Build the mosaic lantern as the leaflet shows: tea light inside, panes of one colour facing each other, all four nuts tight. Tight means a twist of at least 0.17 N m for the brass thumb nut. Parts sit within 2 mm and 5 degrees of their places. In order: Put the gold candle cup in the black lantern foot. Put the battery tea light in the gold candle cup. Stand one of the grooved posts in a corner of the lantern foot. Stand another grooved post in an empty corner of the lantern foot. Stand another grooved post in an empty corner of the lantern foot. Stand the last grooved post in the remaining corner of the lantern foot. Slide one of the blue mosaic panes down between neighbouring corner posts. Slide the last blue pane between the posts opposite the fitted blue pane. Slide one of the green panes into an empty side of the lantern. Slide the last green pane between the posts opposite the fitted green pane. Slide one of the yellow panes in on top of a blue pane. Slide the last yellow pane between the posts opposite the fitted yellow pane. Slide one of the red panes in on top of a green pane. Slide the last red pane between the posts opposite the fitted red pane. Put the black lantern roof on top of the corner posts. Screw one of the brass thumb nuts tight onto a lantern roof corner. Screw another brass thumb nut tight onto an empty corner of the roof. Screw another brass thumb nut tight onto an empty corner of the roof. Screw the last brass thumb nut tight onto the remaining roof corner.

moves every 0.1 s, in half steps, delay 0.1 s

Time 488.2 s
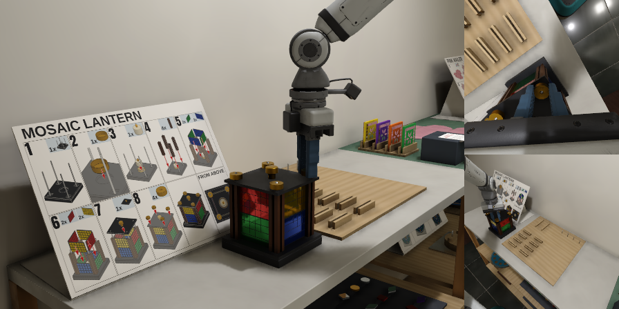C514 R535569484501600500510500401022e610457476

R503498500502616501500
R503498500502616501500
R503498500500616500500
R503498500500616500500
R503498500500616500500
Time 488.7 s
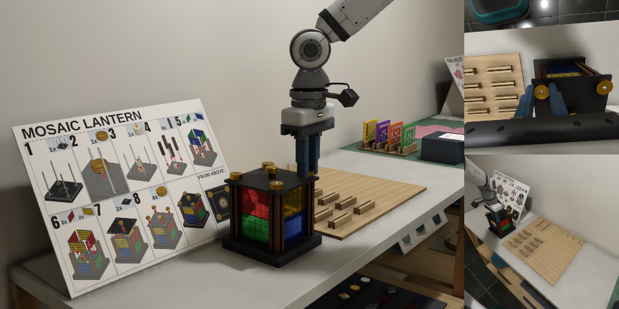C514 R535569484500600500419500441022e610457476

R501498498500616500500
R501498498500616500500
R501498498500618500500
R501498498502618501500
R501498498502616501500
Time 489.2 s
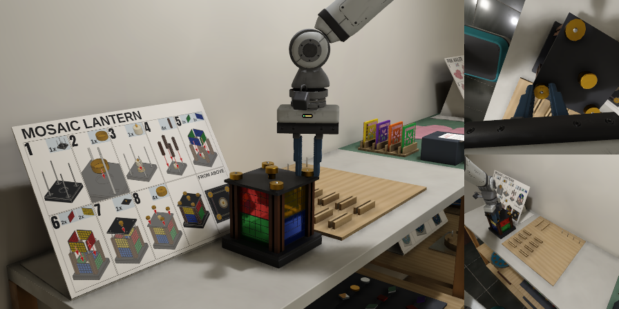C514 R535569484501600500409501542022e610457476

R501498498500616503500
R500498500500616503500
R500498500500608500515
R500498500500570500510
hold
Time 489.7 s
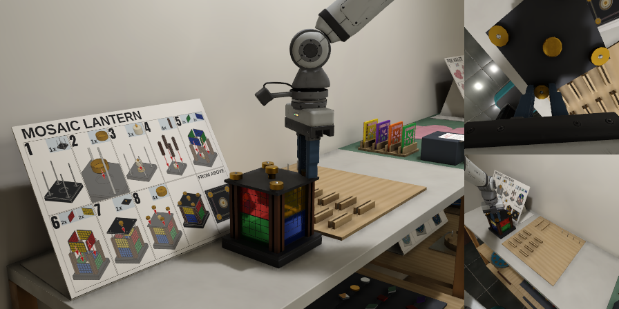C514 R535569484501600500485500599022e610457476

hold
R500500500500492500500
R500500500500454500500
R501498498500412500500
R501498498500388500500
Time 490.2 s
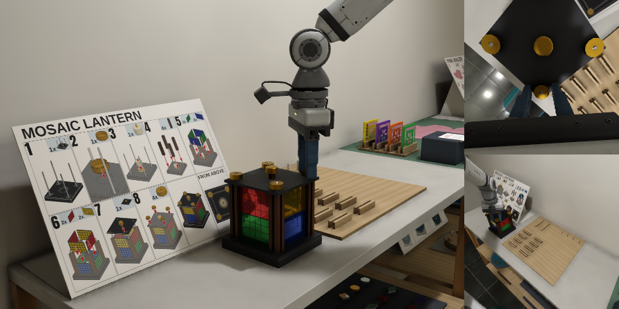C514 R535569484500600500469500595032e610457476

R500500500500384500500
R500500500500384500500
R502500501501384498500
R502500501501384498500
R500500500500384500500
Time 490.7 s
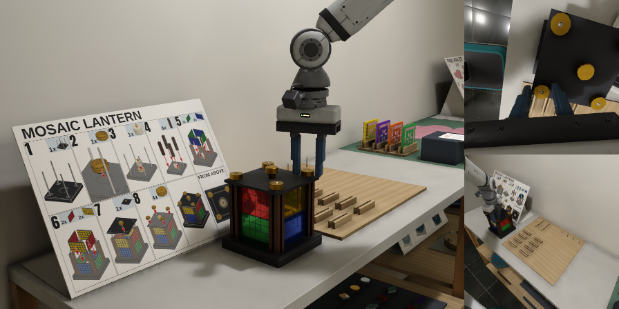C514 R535569484500600500402500521032e610457476

R500500500498384499500
R500498500498384499500
R500498500500384500500
R500500500500384500500
R501500498501384498500
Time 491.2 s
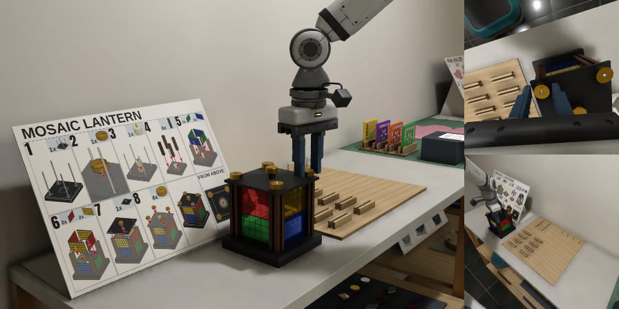C514 R535569484500600500426500433032e610457476

R500500500501384498500
R500500500500384500500
R502500501500384500500
R502498501500384500500
R500498500500384500500
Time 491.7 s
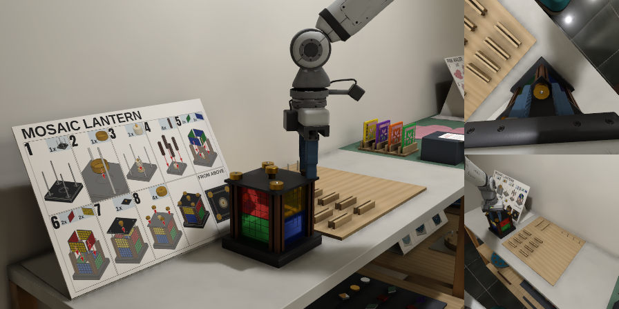C514 R536569484500600500531500405032e610457476

R500500500500384500500
R500500500501384498500
R500500500501384498500
R500500500500384500500
R500500500498384499500
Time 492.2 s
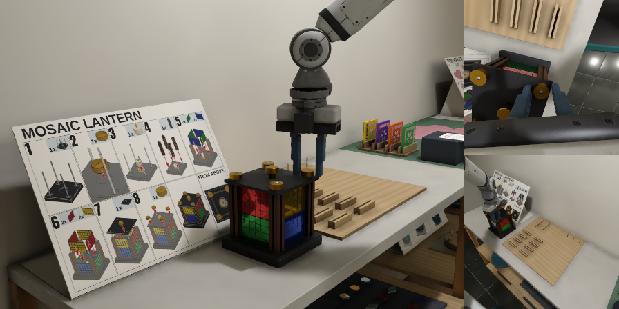C514 R535569484501600500595500469032e610457476

R500498500500384500500
R500500500500384500500
R501500498500384500500
R500500500500384500500
R500500500500392500481
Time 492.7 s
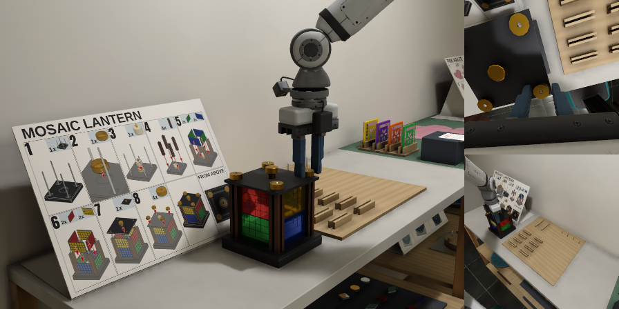C514 R535569484500600500567500574032e610457476

R500500500500430500500
R500498500500472500500
hold
hold
hold
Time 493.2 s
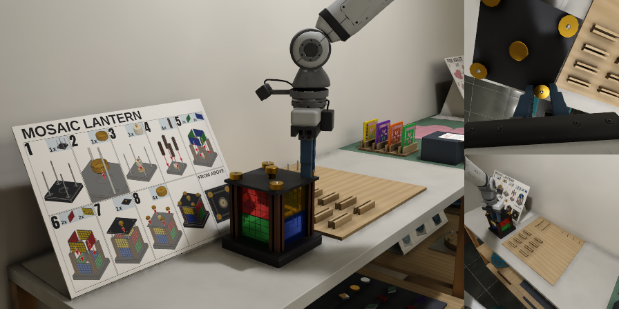C514 R535569484500600500531500595024e610457476

hold
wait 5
R500498500500546500500
R500498500500594500500
R500498500500614500500
R500498500500616500500
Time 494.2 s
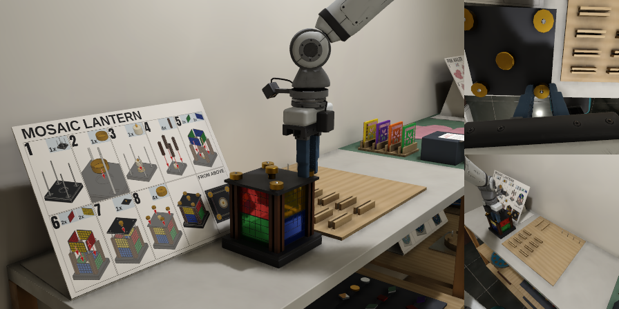C514 R535569484501600500575499567024e610457476

R500498500500616500500
R500496500500616500500
R502496501502616501500
R502496501502616501500
R502496501502616501500
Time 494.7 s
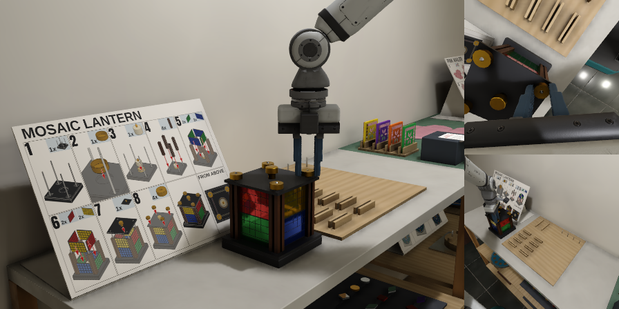C514 R535569484501600500595499469024e610457476

R502496501500616500500
R502496501500616500500
R502496501502616501500
R502496501502616501500
R502496501502616501500
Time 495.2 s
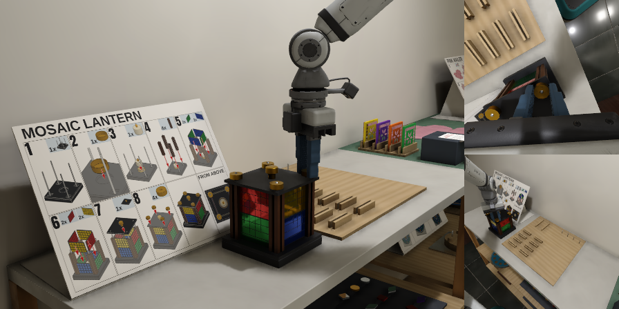C514 R535569484501600500521500402024e610457476

R502496501499616502500
R502496501500616503500
R502496501500616500500
R502496501500616500500
R502496501500618500500
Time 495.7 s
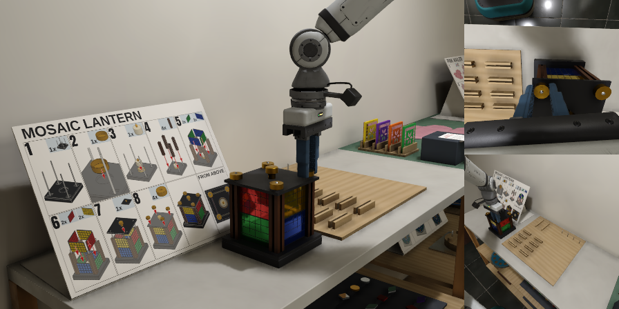C514 R535569484501600500426500433024e610457476

R500496500502618501500
R500496500500616500500
R500496500500616500500
R500496500500616500500
R500496500502616501500
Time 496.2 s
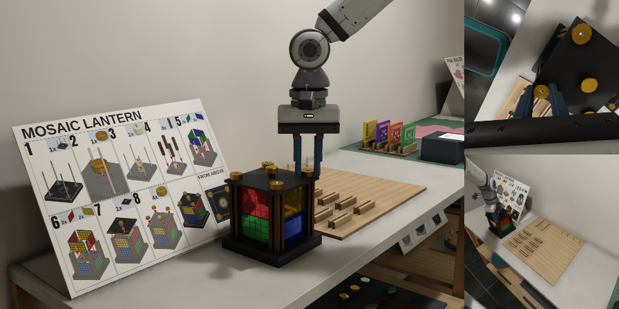C514 R535569484501600500405501532024e610457476

R500496500502616501500
R500496500502616501500
R500496500502616501500
R500496500502608501515
R500496500502570501508
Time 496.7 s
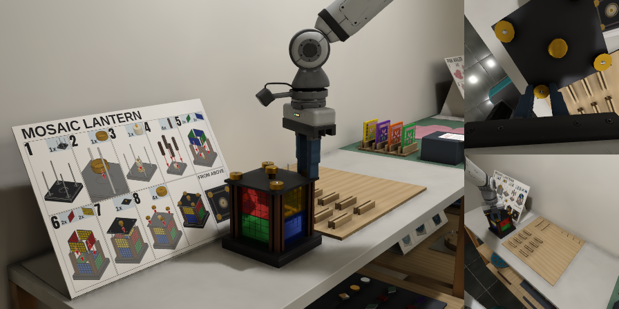C514 R535569484501600500478500598024e610457476

hold
R503500500500504500500
R500502500500492500500
R500500500500454500500
R500500500500410500500
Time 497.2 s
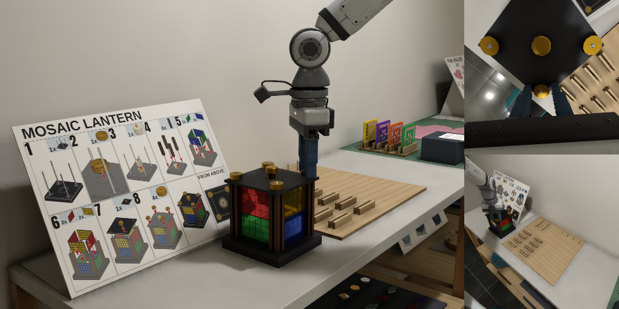C514 R535568484501600500477500597032e610457476

R503500500500388500500
R502500501500384500500
R500498500498384499500
R500498500498384499500
R500500500500384500500
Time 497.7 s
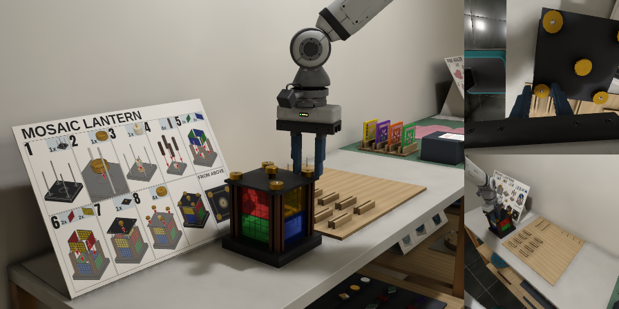C514 R535568484501600500405501531032e610457476

R500500500500384500500
R500500500500384500500
R500500500500384500500
R500500500501384498500
R500498500501384498500
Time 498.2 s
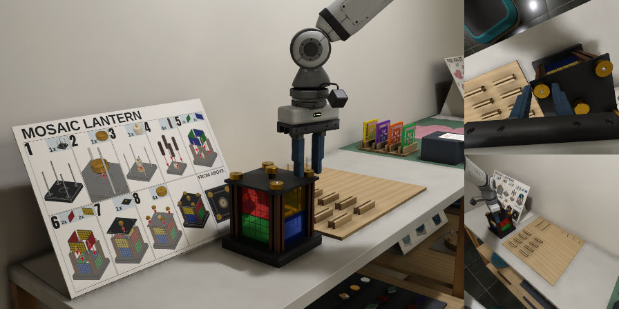C514 R535568485500600500426500433032e610457476

R500500500500384500500
R500500500500384500500
R501500498500384500500
R501498498501384498500
R500498500501384498500
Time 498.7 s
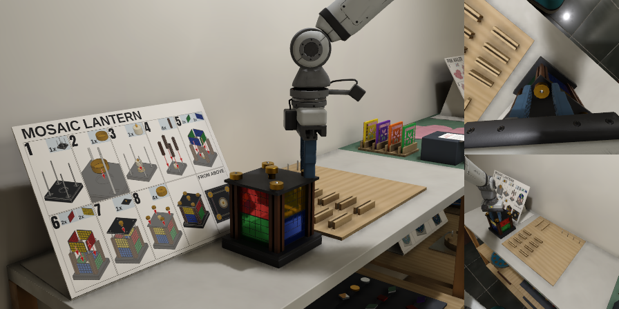C514 R535568484500600500521500402032e610457476

R500498500500384500500
R500500500498384499500
R502500501498384499500
R500500500500384500500
R500500500500384500500
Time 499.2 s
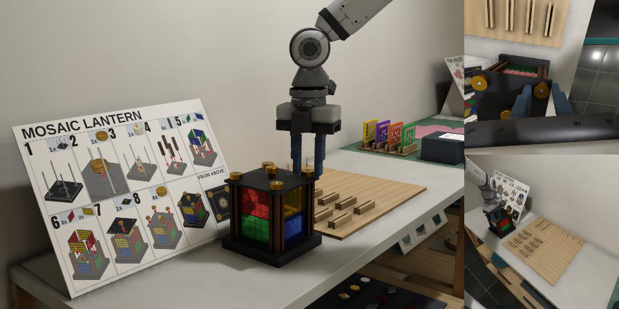C514 R535568484501600500595499469032e610457476

R500500500500384500500
R500500500500384500500
R500500500500384500500
R500500500500384500500
R500500500500384500500
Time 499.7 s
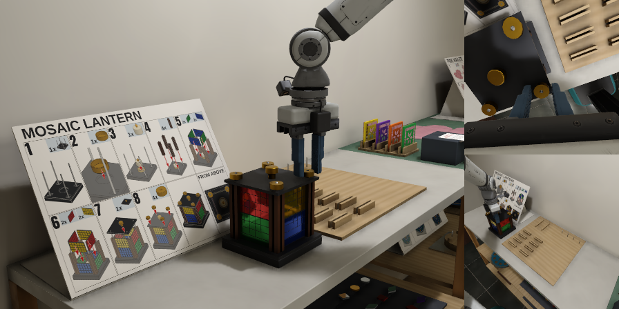C514 R535568484501600500581500559032e610457476

R500500500500392500500
R501498498500430500500
hold
hold
R500500500500500500481
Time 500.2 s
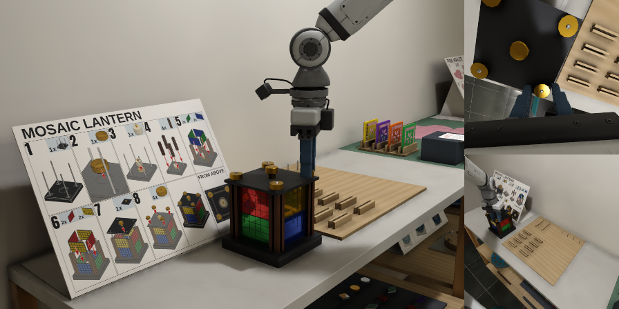C514 R535568484501600500531500595032e610457476

hold
hold
hold
R500500500
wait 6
R500502500
hold
hold
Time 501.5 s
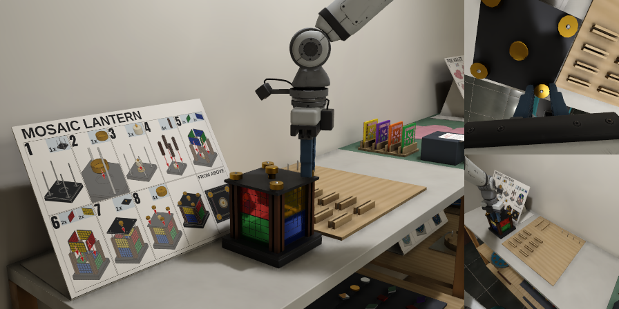C514 R535568484501600500531500595024e610457476

R500502500500548500500
R500502500500594500500
R500502500500614500500
R500502500500616500500
R500502500502618501500
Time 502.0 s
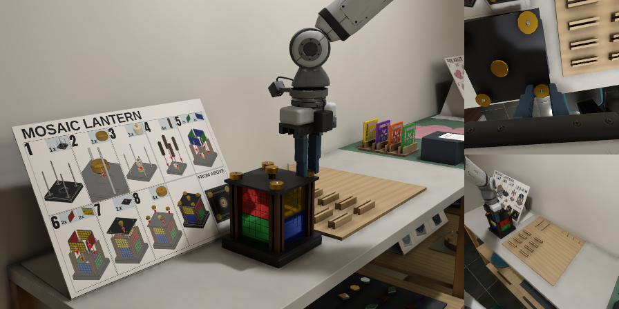C514 R535568484501600500587499550024e610457476

R500502500502618501500
R500502500500616500500
R500502500499616502500
R502502501500616500500
R502500501500616500500
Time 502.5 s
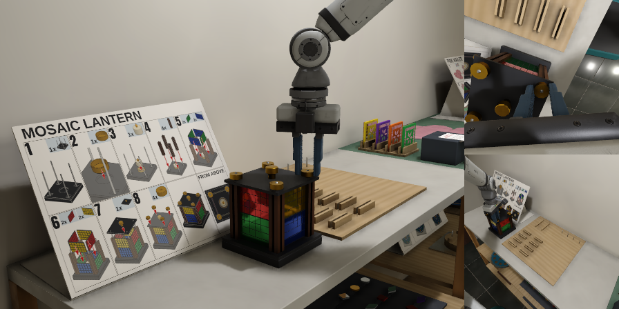C514 R535568484500600500586500450024e610457476

R502500501500616500500
R502500501500618500500
R502500501500618500500
R502500501500616500500
R502500501500616500500
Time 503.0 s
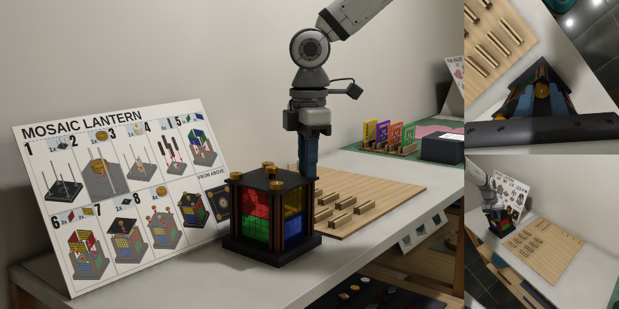C514 R535568484500600500499500400024e610457476

R502500501500616500500
R502500501500616500500
R500500500500616500500
R501500498500616500500
R501500498502616501500
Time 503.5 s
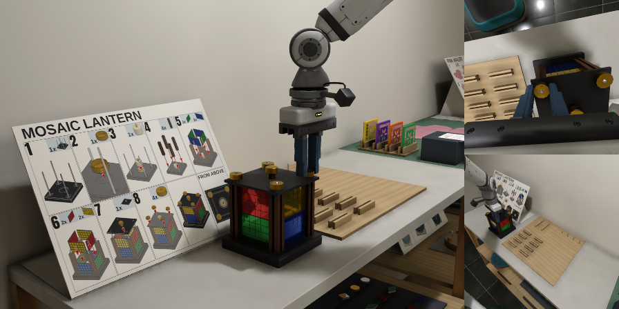C514 R535569484500600500413500451024e610457476

R501500498502616501500
R501500498500616500500
R500500500499616502500
R500500500499616502500
R500500500500616500500
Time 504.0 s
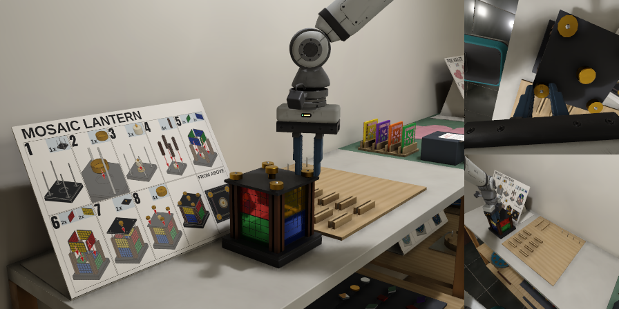C514 R535569484500600500414500550023e610457476

R500500500500616500500
R500500500500616500500
R500500500502608501515
R500500500502570501509
R500500500500528500500
